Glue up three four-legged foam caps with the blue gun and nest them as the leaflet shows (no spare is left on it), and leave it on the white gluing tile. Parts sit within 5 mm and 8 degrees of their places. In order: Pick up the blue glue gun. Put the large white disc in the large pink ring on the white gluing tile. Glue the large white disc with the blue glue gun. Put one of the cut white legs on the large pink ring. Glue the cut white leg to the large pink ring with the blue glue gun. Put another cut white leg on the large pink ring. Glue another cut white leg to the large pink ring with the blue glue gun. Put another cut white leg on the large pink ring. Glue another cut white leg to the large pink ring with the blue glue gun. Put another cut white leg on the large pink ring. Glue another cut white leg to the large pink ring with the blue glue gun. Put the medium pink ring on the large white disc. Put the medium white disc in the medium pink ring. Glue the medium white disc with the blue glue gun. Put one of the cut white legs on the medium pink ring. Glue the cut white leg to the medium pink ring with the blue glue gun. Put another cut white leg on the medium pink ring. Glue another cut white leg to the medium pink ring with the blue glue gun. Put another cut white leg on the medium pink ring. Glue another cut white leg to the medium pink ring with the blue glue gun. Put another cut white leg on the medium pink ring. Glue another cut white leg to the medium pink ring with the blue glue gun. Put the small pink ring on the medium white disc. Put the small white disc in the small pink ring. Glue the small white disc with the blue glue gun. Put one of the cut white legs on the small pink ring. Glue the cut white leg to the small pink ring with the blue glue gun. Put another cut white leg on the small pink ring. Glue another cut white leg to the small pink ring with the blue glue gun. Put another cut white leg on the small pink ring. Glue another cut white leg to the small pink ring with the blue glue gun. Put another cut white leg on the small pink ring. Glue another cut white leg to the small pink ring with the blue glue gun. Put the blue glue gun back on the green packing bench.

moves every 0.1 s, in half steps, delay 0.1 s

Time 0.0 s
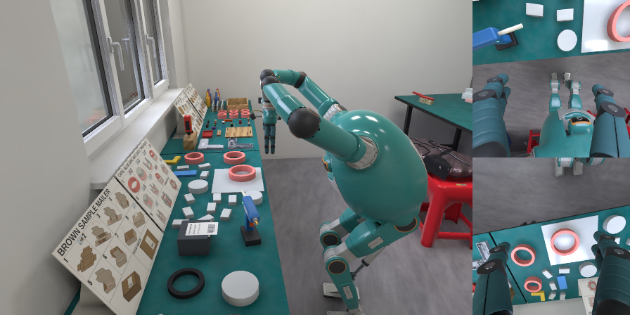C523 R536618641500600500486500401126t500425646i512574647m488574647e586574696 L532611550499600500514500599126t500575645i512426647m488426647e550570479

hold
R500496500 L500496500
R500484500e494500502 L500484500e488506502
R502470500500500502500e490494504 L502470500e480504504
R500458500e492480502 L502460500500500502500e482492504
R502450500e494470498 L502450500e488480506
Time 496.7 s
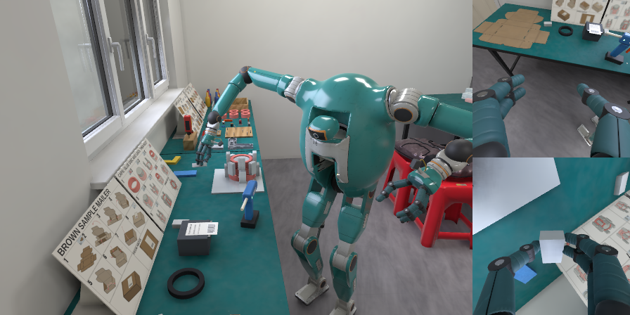C523 R452660617470588464468455417032t500476645i512527646m488525647e513561676 L606622441422561485482501598082t500550646i512451646m488451646e718593485

B490500473
B485500458
B480501446
B476501436
B475501430
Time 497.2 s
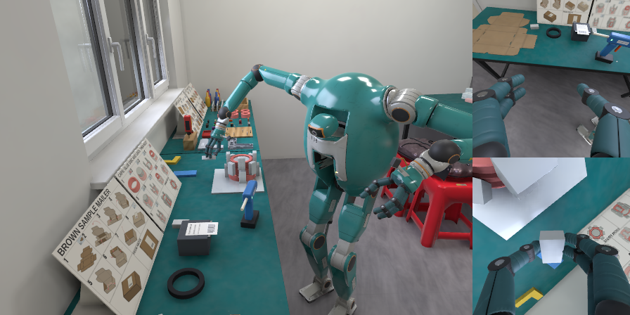C523 R465660644466588468456455422032t500476645i512527646m488525647e530561691 L593622448421561497496500600082t500550646i512451646m488451646e711593477

B474502427
B474502427
B475501430
B477501436
B480501445
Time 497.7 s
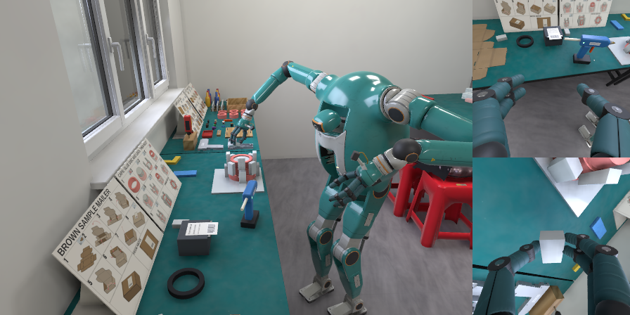C523 R499660689458588478437455437032t500476645i512527646m488525647e575561717 L571622466423561518523501597082t500550646i512451646m488451646e692593463

B484501456
B489500470
B495500485
hold
hold
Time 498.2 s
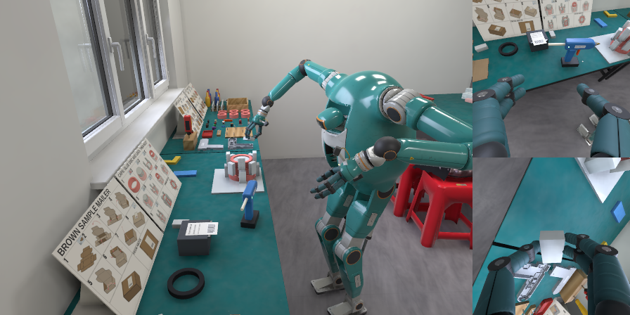C523 R518660706456588483430455445032t500476645i512527646m488525647e601561725 L563622476426561527534501594082t500550646i512451646m488451646e681593458

hold
hold
hold
hold
hold
R520500485498502500500 L487516518501498504500
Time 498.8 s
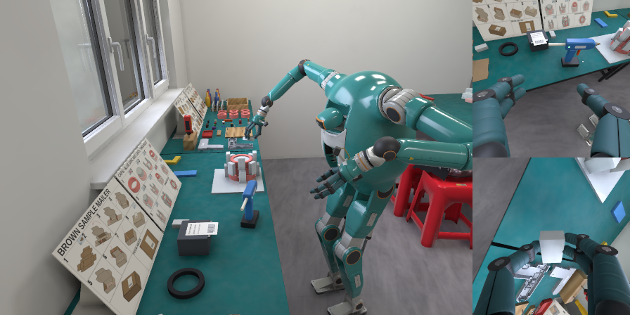C523 R518660705456588483430455444032t500476645i512527646m488525647e600561725 L563622475425561527534501594082t500550646i512451646m488451646e681593458

R545500470492504501500e543508510 L474534539503498509500
R559500458484512502500e580546520 L461552555504496513500
R559498446473518502500e596564520 L453564568506494517500e467586519
R556498434464524501500 L444570579507494521500e464626541
R554498423454528497500 L437572586507494523500
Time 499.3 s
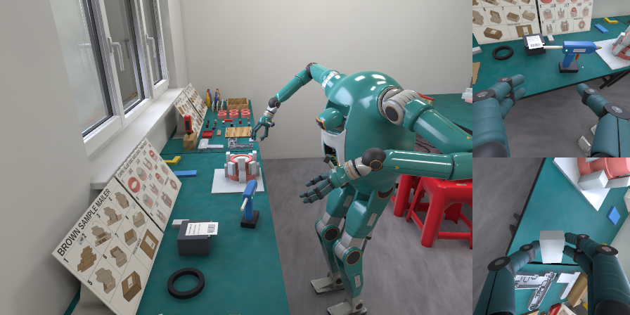C523 R528660697454586477426449456032t500476645i512527646m488525647e615568729 L555632486420554526531500595082t500550646i512451646m488451646e676604459

R552500413446532494500 L435578585507492521500
R547496402438534493500 L433572585507494521500
R542496393435534490500 L433574581505494521500
R537498388433532486500 L432572579505494519500
R529498385436526482500m500491497e522568487 L433566571504496515500
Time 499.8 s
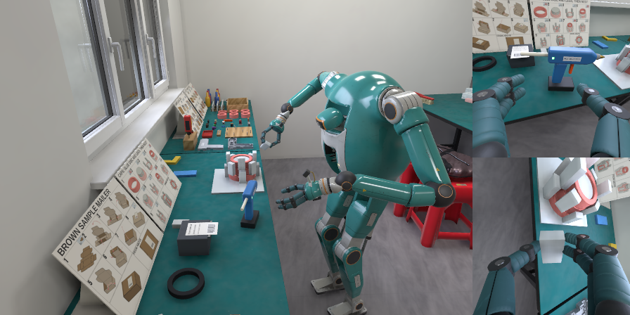C523 R542659671447570452418444509032t500476645i512527646m488525647e631582728 L536652508409535524526500597082t500550646i512451646m488451646e663639482

R524498382436522480500t500507498i500498499m500490497e511574483 L437556559502496510500
R518496381440518481500t500508498m500489497e503578480 L447540541501498506500
R514496381446516480500t500509498i500497499e500592470 L462528525
R504496381454512481500e509618451 L478512511e483504508
R496494380464508484500 Le493502505
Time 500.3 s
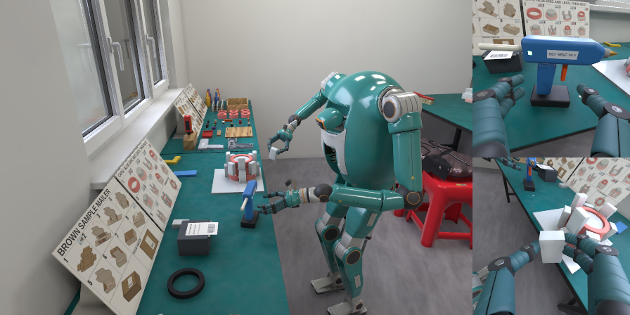C523 R548658640445547431417476550032t500476645i512527646m488524647e634603723 L521664522406526523524500597082t500550646i512451646m488451646e651650498

R488496379473504490500m500489497
R483494382485502494500
R483494382493500495500
R484494380498500498500
R484494380
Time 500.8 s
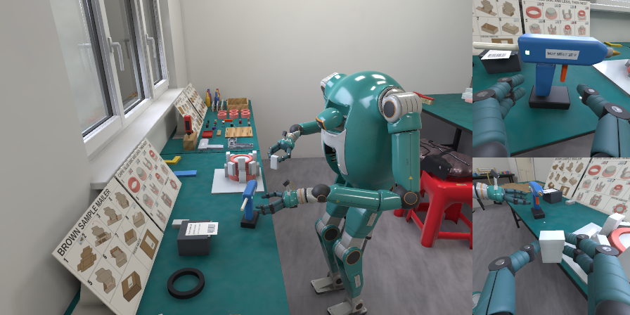C523 R544656607446536424418495557032t500477646i512527646m488524647e636638696 L520665523406526523524500597082t500550646i512451646m488451646e650650499

R479494382
R462494387
R445496397
R433496423
R427496451
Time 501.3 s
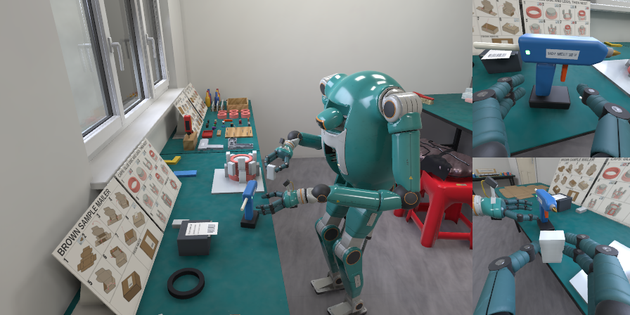C523 R536654576446536424418495557032t500477646i512527646m488524647e625654663 L520665523406526523524500597082t500550646i512451646m488451646e650650499

R435498474
R453498487
R476500496t500507498i500499500m500490497
R492500501t500506498m500491497
hold
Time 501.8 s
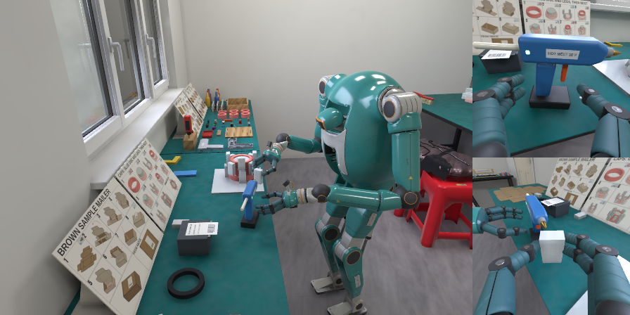C523 R522654568446536424418495556032t500477646i512527646m488524647e610656655 L520665523406526523524500597082t500550646i512451646m488451646e650650499

Rm500491498
R500498500 L496500499t500499499i500501500m500501500
R497486491 L481504503502498500500
R494474483 L467508507
R493470479 L462510509i500501500
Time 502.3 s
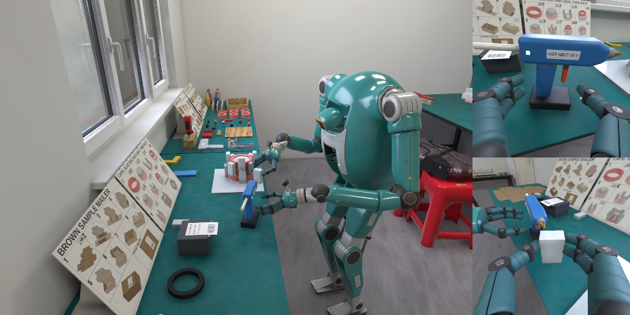C523 R521653568446536424418495557032t500476646i512527646m488525647e610656654 L519665523406526522523500597081t500549645i512451646m488451646e648650499

R493474477 L464508509500500502500
R495484477 L471508508
R495494477 L475506504
L480504499
R499500496 L487504494
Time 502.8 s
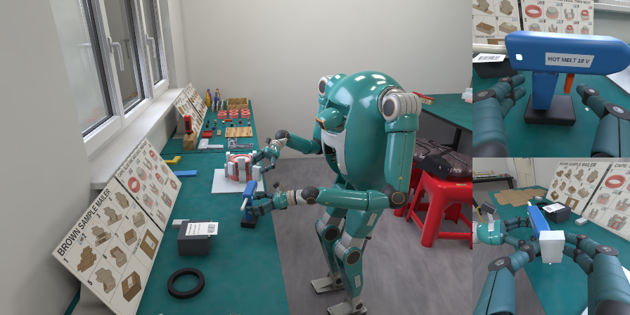C523 R520647562446536424418495557032t500476646i512527646m488525647e606655648 L510667525406525522523500597080t500549645i512452646m488451646e640650501

L493502493
hold
hold
Lt500497500i500505500m500505500
Lt500496500
Li500505500m500505500
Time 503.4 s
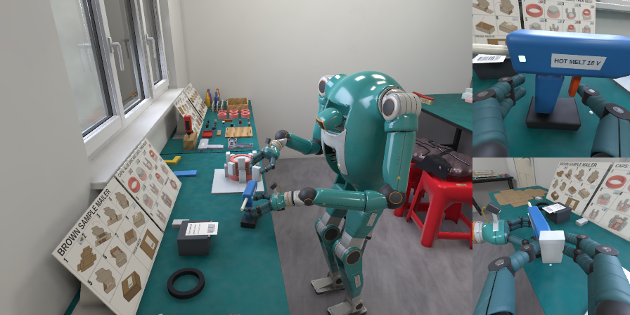C523 R520647561446536424418495557032t500476646i512527646m488525647e606655647 L508668524406525522523500597079t500549645i512452646m488452646e638650500

Lt500502500i500505500m500505500
L500500500i500505500m500505500
Li500505500m500505500
Li500505500m500505500
Li500505500m500505500
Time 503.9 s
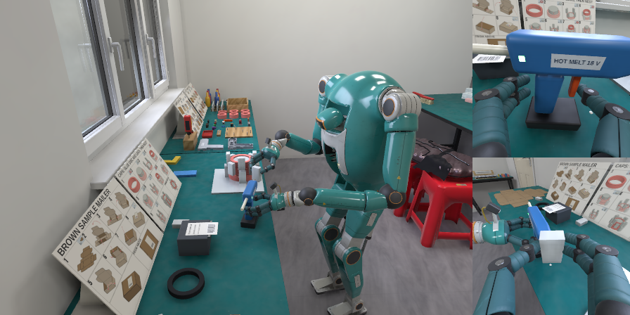C523 R520647561446536424418495557032t500476646i512527646m488525647e606655647 L508667524406525522523500597072t500549645i512460646m488460646e638650500

Li500505500m500505500
Li500505500m500505500
Li500505500m500505500
Li500505500m500505500
Li500505500m500505500
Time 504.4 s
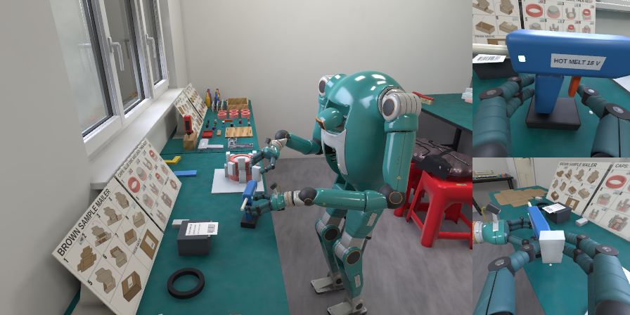C523 R520647561446536424418495557032t500476646i512527646m488525647e606655647 L508668524406525522523500597066t500549645i512466646m488466646e638650500

Li500505500m500499500
Li500505500m500499500
Lt500494501i500502500m500503500
Lt500485500i500508498m500510498
Lt500476497i500515496m500517496
Lt500472494i500522493m500522494
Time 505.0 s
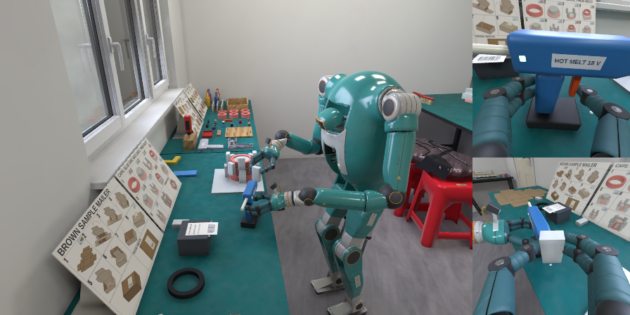C523 R520647561446536424418495557032t500476646i512527646m488525647e606655647 L508668524406525522523500597058t500545646i512471647m488469647e638650500

Lt500478495m500522494
Lt500476494i500525492m500526493
hold
Lm500525493
Lt500481496i500518495m500518495
Lt500493499i500506499m500506499
Lt500501500i500499500m500499500
Lt500502500i500498500m500498500
Lt500502500i500497500m500497500
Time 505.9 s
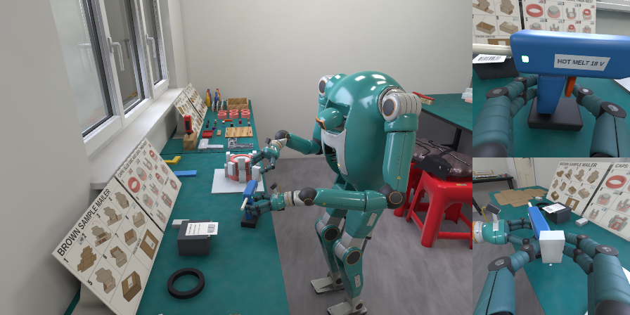C523 R520647561446536424418495557032t500476646i512527646m488525647e606655647 L508668524406525522523500597052t500541645i512473647m488471647e638650500

Lt500501500i500497500m500497500
Lt500508500i500482499m500484499
Lt500510500i500478499m500481499
Lt500510500i500484500m500486500
Lt500504500i500494500m500495500
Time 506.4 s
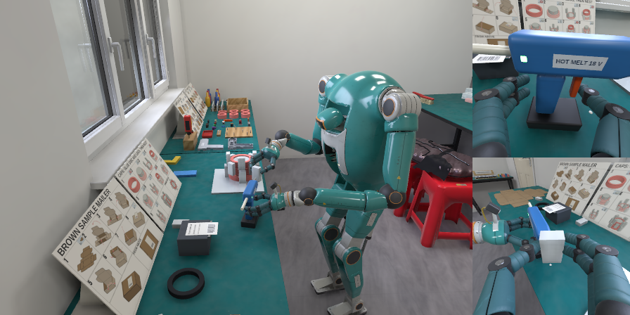C523 R520647561446536424418495557032t500476646i512527646m488525647e606655647 L508667524406525522523500597074t500550645i512459646m488458647e638650500

Lt500497500i500501500
Lt500493500
R501500504 Lm500501500
R506500525500498500500
R513496550
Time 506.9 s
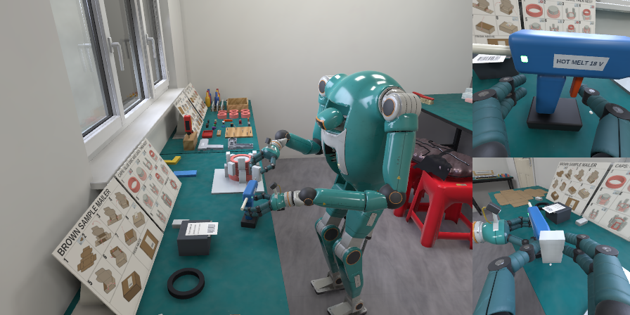C523 R520647562446536424418495556032t500476646i512527646m488525647e606655647 L508668524406525522523500597079t500549645i512453646m488453647e638650500

R520478572500496498500 Lt500498500
R523460588500496498500
R515452601500492500500 Lt500498500
R503454612500486500500t500508498m500490497 Lt500497500
R489462616502480498500i500498500m500489497
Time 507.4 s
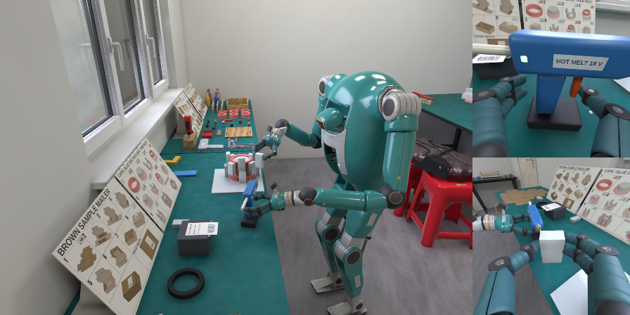C523 R524640582449537422416495553032t500476646i512527646m488525647e608654665 L508667524406525522523500597078t500549645i512453646m488453647e638650500

R478468620502478498500t500509497
R468476621502476500500i500497499e471442597
R462484620500474500500e473448571
R458490617500472500500e466454552
R454496617500472500500t500507498i500499500m500490497e458458536 Lt500497501
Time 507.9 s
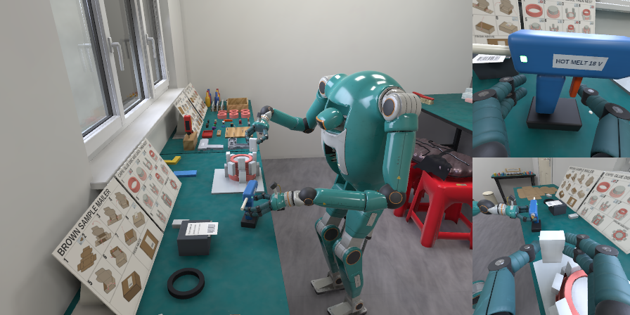C523 R517633617468538413406495533032t500477645i512527646m488525647e600640693 L508667524406525522523500597078t500548645i512453646m488453647e638650500

R450510616500472500500t500508498i500498500m500489497
R451520610498470500500
R455536600498472500500
R456548589500476500500
R468566568500480500500
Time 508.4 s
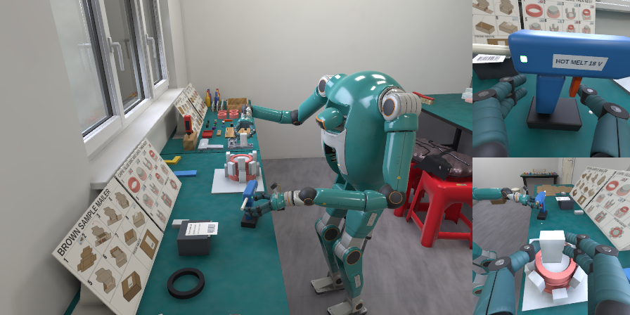C523 R505638646492536407400496507032t500477646i512527646m488524647e585629699 L508667524406525522523500597077t500548646i512453646m488453647e638650500

R481580546500486500500
R495578521 Lt500497499
R501560504
R502534498
R500514498t500506499i500499500m500491498 Lt500498500
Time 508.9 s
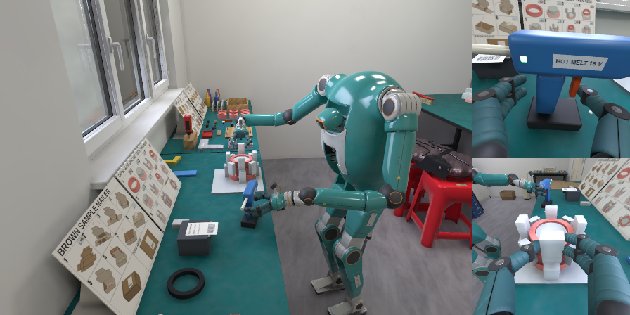C523 R503655654500535406400495498032t500477646i512527646m488524647e575626695 L508668524406525522523500597077t500547645i512453646m488453647e638650500

hold
Rt500506498
hold
hold
hold
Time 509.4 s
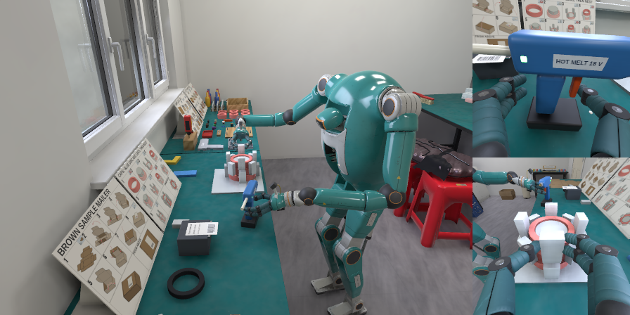C523 R503656654500536407400495499032t500476646i512527646m488525647e575627694 L508667524406525522523500597077t500548645i512453646m488453647e638650500

R498500500
hold
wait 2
R501510496500502500500
R503520490
R504518488500502500500
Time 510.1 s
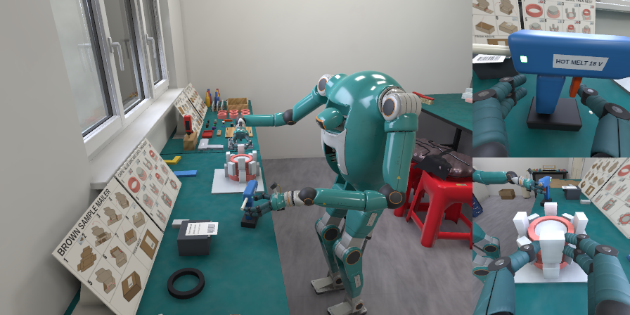C523 R502656654499536407400495499032t500476645i512527646m488525647e576627694 L508667524406525522523500597077t500548645i512453646m488453647e638650500

R502508488
hold
R498500498
hold
hold
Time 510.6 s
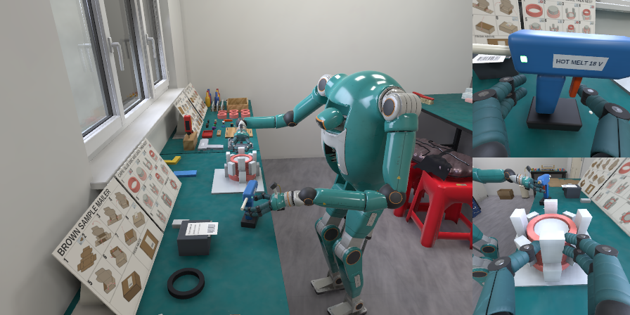C523 R503659651498536407400495500032t500476645i512527646m488525647e577629693 L508667524406525522523500597077t500548645i512453646m488453647e638650500

hold
hold
R500500498
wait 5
Lt500498501
hold
hold
hold
Lt500497500
hold
R500500498
Lt500497499
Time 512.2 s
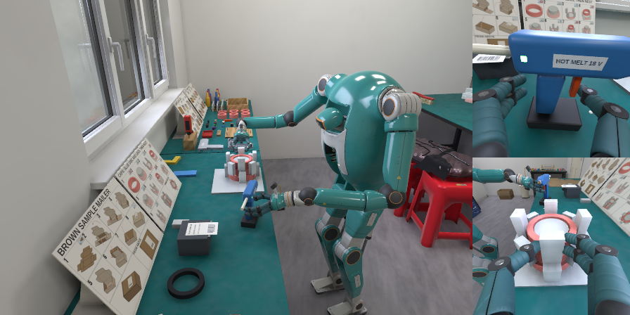C523 R503659651498536407400495500032t500476645i512527646m488525647e577629693 L508667524406525522523500597077t500548646i512453646m488453647e638650500

hold
Lt500498499
hold
Lt500498500
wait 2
R502500502
R501500504
hold
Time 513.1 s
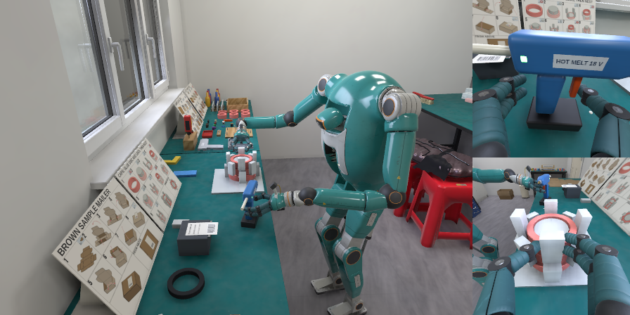C523 R503659651498536407400495500032t500476645i512527646m488525647e577629693 L508668524406525522523500597077t500548645i512453646m488453647e638650500

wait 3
Lt500497501
hold
hold
Rt500503499i500499500m500495499
Rt500499500i500499500m500499500
R502500500t500499500i500502500m500502500 Lt500498500
Rt500497500i500503500m500503500
R500500500t500497500i500505500m500504500
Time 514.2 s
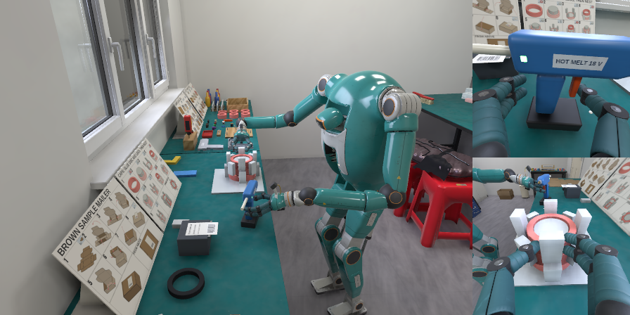C523 R503659652498536407400495500034t500475646i512527646m488525647e577629693 L508667524406525522523500597077t500547646i512453646m488453647e638650500

Rt500491500i500508500m500508500
Ri500505500m500506499 Lt500498499
Ri500501500
Rt500498500
Ri500499500
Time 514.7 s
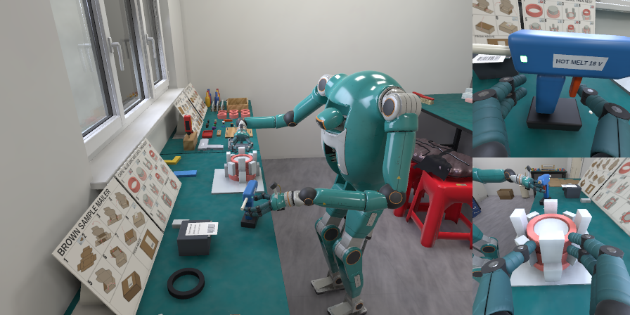C523 R503659652498536407400495500050t500466646i512534646m488533646e577629693 L508668524406525522523500597077t500548645i512453646m488453647e638650500

R501490506 L508498501t500501500i500497500m500497500
R502470516 L520494503t500502500
R503448523502502500500 L536490499m500498500
R507432521504506501500 L553486496500500498500t500502500
R512428514507514497500 L569482498497502495500
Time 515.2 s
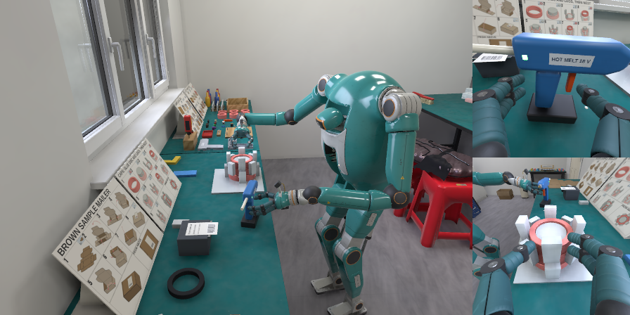C523 R503651655497537407400495501050t500466646i512533646m488533646e578627696 L513666524406525522523500597081t500549645i512451646m488451647e642651501

R520432501513528492500 L579474510489504494500
R527436494518540489500 L570470519477508489500e553496498
R532436491520548489500 L549466522464512483500e515492482
R530438488518550491500 L526462518453518475500e468486459
R528448486513548492500 L512460516446524470500e426474440
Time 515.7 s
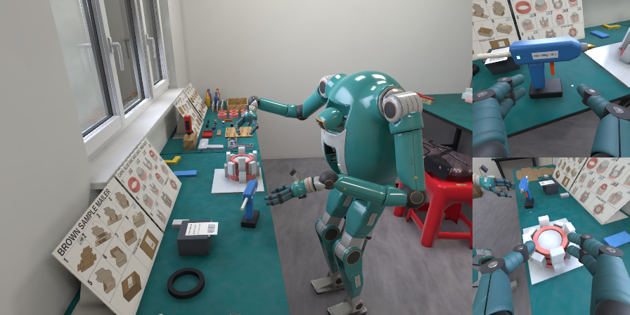C523 R509633655471553420406500534050t500466646i512533646m488533646e595624708 L530659527411540521530517594082t500550645i512451646m488451647e655650500

R524454487511542494500 L500454512443532465500e390456425
R520462491509534495500 L492454511439540461500
R515472492505526497500 L486458510441546459500
R513478494502518498500 L479456507446550457500
R511484496502510498500 L473456504450554456500
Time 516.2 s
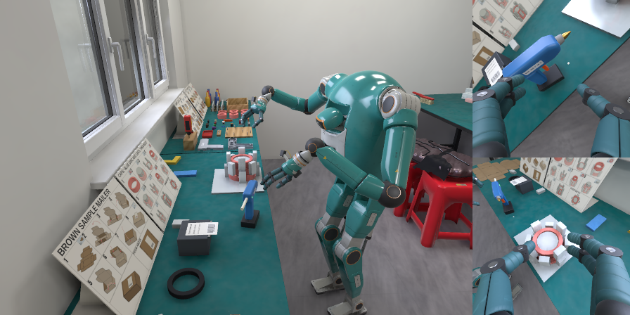C523 R514623653450561438422499562050t500466646i512533646m488533646e606618715 L530648531437576516568543560082t500550645i512451646m488451647e626637482

R504492499500504500500 L467456503454556455500
L464462501462556456500
L460466500470554457500e392400522
L458474498478550460500e408396521
L458480494483544465500e425402525
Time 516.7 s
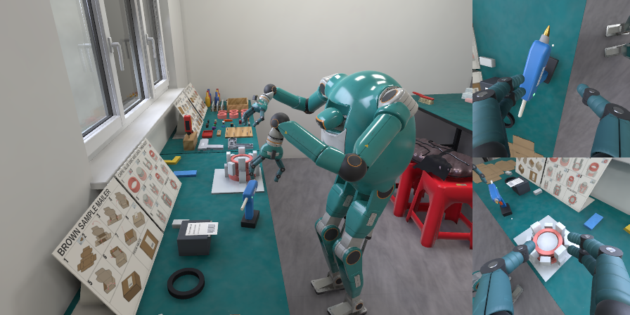C523 R514622653448561440424499565050t500466646i512533646m488533646e606617716 L522638531478597506598522503082t500550645i512451646m488451647e591611482

L455486489488536472500e440426536
L449492486493528479500
L450502484496518485500
L456506483499508494500
L470510487
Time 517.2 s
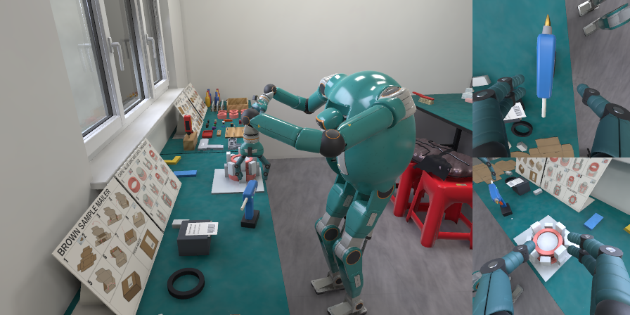C523 R514622653448561440424499565050t500466646i512533646m488533646e606617716 L510636528501600500597499476082t500550645i512451646m488451647e575593492

L487506492
hold
hold
hold
L501524506498502502500t500494500i500506500m500505500
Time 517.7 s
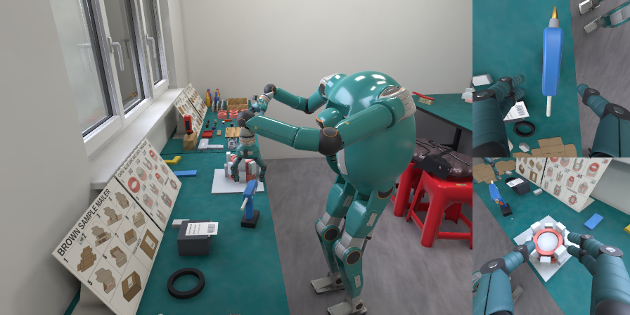C523 R515622653448561440424499565050t500466646i512533646m488533646e606617716 L507637526500600500597500475082t500550645i512451646m488451647e574592494

L502546510
L503556509500502500500m500505500
L500552502i500505500m500505500
L500550500
L502542500t500498500
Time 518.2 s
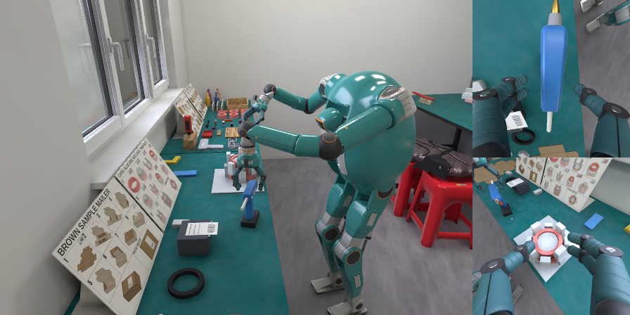C523 R514622653448561440424499565050t500466646i512533646m488533646e606617716 L507648528500600500597500474071t500545645i512457646m488456647e575597496

L500524500t500497500i500502500m500502500
Lt500492500i500505500m500505500
Lt500499500i500500501m500501500
Lt500497500i500504500m500504500
Lt500495500i500505500m500505500
Lt500495500i500505500
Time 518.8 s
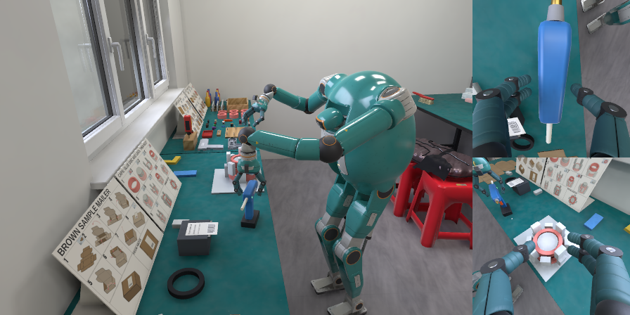C523 R515622653448561440424499565050t500466646i512533646m488533646e606617716 L507654528500600500597500474062t500540645i512461647m488461647e575600496

Lt500495500i500505500m500505500
Lt500495500i500505500m500505500
Lt500495500i500505500m500505500
Lt500495500i500505500m500505500
Lt500495500i500505500m500505500
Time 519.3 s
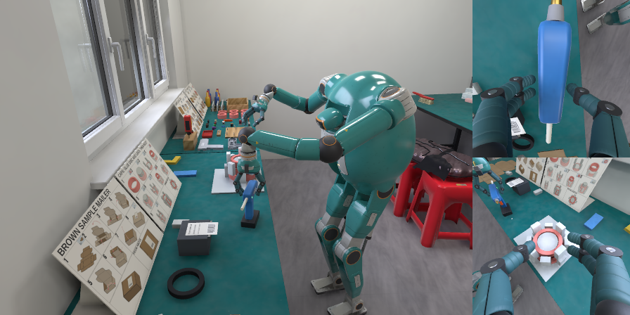C523 R515622653448561440424499565050t500466646i512533646m488533646e606617716 L507654528500600500597500474047t500532645i512468647m488468647e575600496

Lt500495500i500505500m500505500
Lt500495500i500505500m500505500
Lt500495500i500505500m500505500
Lt500501500i500505500m500505500
Lt500501500i500501500m500502500
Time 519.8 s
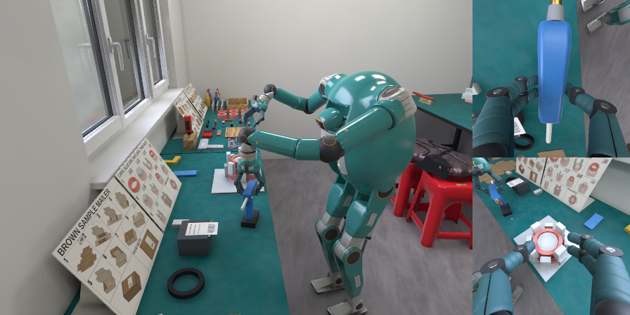C523 R515622653448561440424499565050t500466646i512533646m488533646e606617716 L507654528500600500597500474034t500526646i512475647m488475647e575600496

Lt500490497i500507498m500507498
Lt500478492i500514495m500514495
Lt500472488i500521492m500521492
Lt500474489
Li500521493
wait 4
L500498502
hold
hold
L500476502
L500456500500502500500
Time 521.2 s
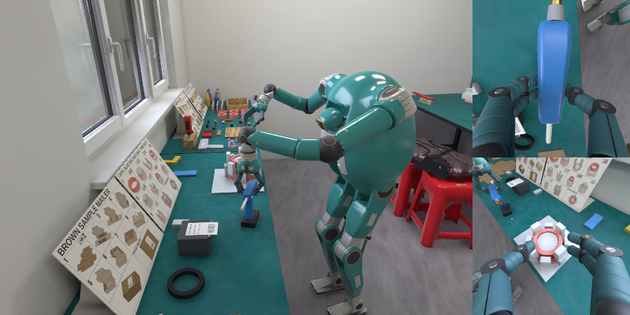C523 R514622653448561440424499565050t500466646i512533646m488533646e606617716 L507654528500600500597500474030t500524645i512477646m488477646e575600496

L499444494500508500500
L501450490500518498500
L500462486500532498500
L498478484500544500500
L499488480500554500500
